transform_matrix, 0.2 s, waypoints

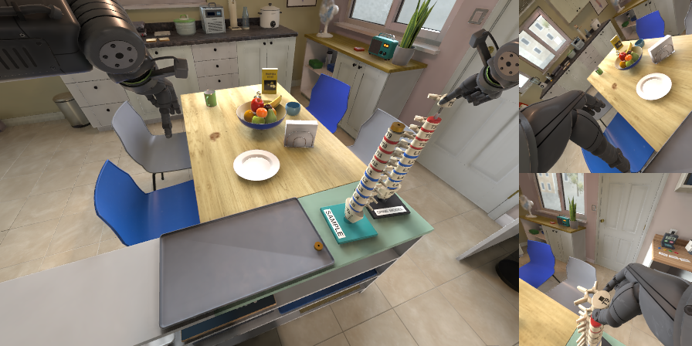R 575 -569 431, 52 16 -84, 30 -96 0, 17, tips 12 19 104, 12 59 105, 5 37 53, -9 36 47, -18 35 43. L 555 119 435, 0 0 -100, -100 0 0, 81, tips 13 10 103, 18 -89 104, 3 -90 105, -11 -90 102, -24 -88 86. Base. Head -8 44. Camera 135 -13 663, 71 -10 -70, -14 -99 0
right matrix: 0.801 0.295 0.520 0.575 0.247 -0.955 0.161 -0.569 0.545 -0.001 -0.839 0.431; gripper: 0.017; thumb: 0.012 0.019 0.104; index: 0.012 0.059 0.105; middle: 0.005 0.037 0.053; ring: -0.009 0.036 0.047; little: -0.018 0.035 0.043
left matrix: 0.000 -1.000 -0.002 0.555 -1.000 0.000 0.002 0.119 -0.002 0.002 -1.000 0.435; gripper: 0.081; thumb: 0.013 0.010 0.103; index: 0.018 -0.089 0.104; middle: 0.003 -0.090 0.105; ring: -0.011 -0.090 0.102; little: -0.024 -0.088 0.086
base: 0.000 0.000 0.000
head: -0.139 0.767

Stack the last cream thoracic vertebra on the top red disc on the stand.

right matrix: 0.800 0.303 0.519 0.575 0.252 -0.953 0.168 -0.569 0.545 -0.003 -0.838 0.431; gripper: 0.002; thumb: 0.013 0.038 0.099; index: 0.015 0.041 0.100; middle: 0.005 0.038 0.053; ring: -0.008 0.034 0.048; little: -0.018 0.034 0.043
left matrix: 0.000 -1.000 -0.001 0.555 -1.000 0.000 0.000 0.119 0.000 0.001 -1.000 0.435
base: 0.000 0.001 -0.001
head: -0.141 0.767
